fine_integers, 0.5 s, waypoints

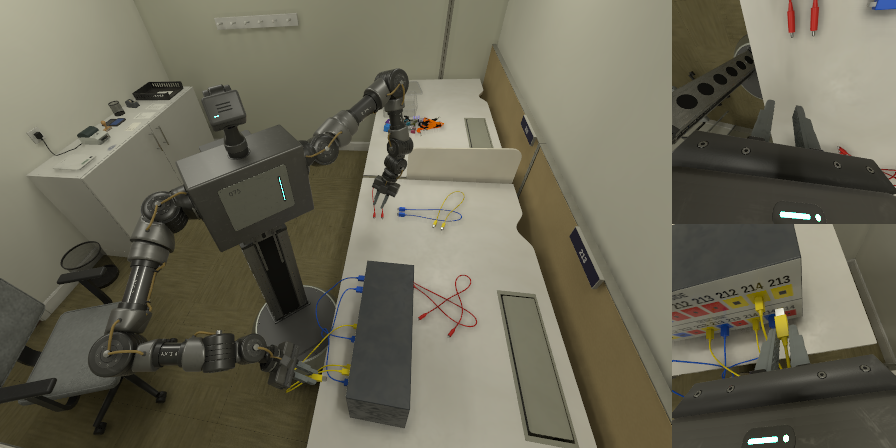R 569 -100 188, 47 55 -70, 75 -66 -1, 15. L 65 515 158, -5 -37 -93, 83 50 -24, 27. Base. Camera 924 -139 1127, -63 31 -71, 52 85 -9
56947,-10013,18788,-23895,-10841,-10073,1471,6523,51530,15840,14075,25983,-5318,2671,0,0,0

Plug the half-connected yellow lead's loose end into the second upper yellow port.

59674,-7260,14936,-23996,-10687,-10207,0,2530,55943,10956,11024,30606,356,2671,6,0,4
